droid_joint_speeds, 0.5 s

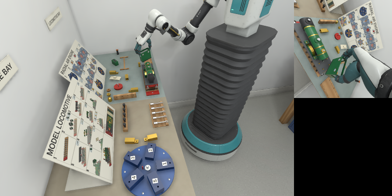R joints 16 21 114 5 -102 1, 445 -378 1030, -17 -27 -95, 98 -10 -15, 69, tips 15 5 125, 24 88 126, 6 88 125, -11 43 56, -22 42 51. Torso joints 449. Base. Camera 1027 495 1553, -40 -62 -67, -80 60 -8

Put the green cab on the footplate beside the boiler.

[-0.06, -0.35, -0.11, -0.67, 0.18, 0.43, 0.44, 0.000, 0.000, 0.000, 0.000, 0.000, 0.000, 0.000, 0.000, 0.000, 0.000, 0.000, 0.000, 0.000, 0.000, 0.000, 0.000, 0.000, 0.000, 0.000]
